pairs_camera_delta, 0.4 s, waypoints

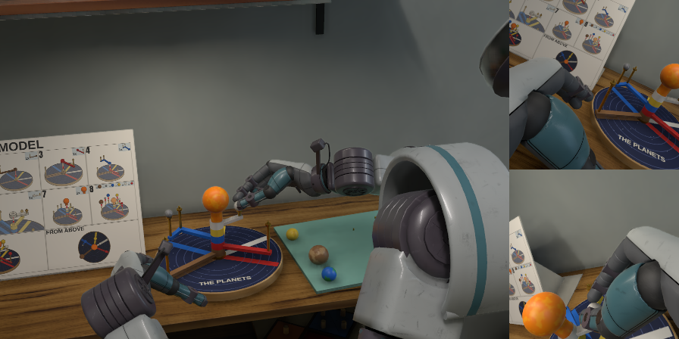R -25 66 1383, -84 54 -3, -27 -38 88, 2, tips 24 41 153, 24 73 155, 9 55 84. L -151 207 1160, 54 31 79, 72 31 -62, 119, tips 21 14 152, 30 -130 154, 6 -130 155. Base. Camera 757, -2 -91 -40

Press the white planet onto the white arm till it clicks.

R: position x=+5 y=-5 z=-2 rotation rx=+0.0 ry=+0.0 rz=-0.2 grip=+3 thumb thumb_x=+1 thumb_y=-3 thumb_z=+0 index index_x=+0 index_y=+3 index_z=+0 middle middle_x=+0 middle_y=+0 middle_z=+0 | L: position x=+0 y=+0 z=+0 thumb thumb_x=+0 thumb_y=+0 thumb_z=+0 index index_x=+0 index_y=+0 index_z=+0 middle middle_x=+0 middle_y=+0 middle_z=+0 | base forward=+0 left=+0 turn_left=+0.0
